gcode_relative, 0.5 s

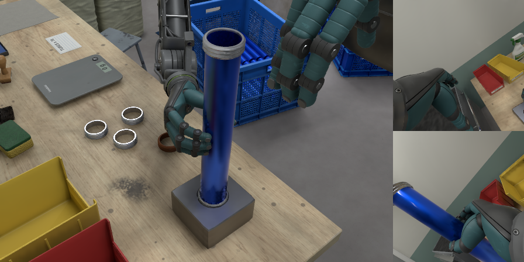R 529 -31 234, -16 99 -1, 99 16 1, 45, tips 14 15 124, 20 75 125, 4 75 125, -13 75 122. L 571 164 483, 0 0 -100, -100 0 0, 96, tips 15 12 123, 21 -106 124, 4 -106 125, -13 -107 122. Camera 854 336 672, -45 -59 -67, -79 62 0

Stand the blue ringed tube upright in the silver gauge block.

T1 G91 G1 X0.5 Y-4.9 Z-24.2 A0.5 B0.0 C0.0 S30.2
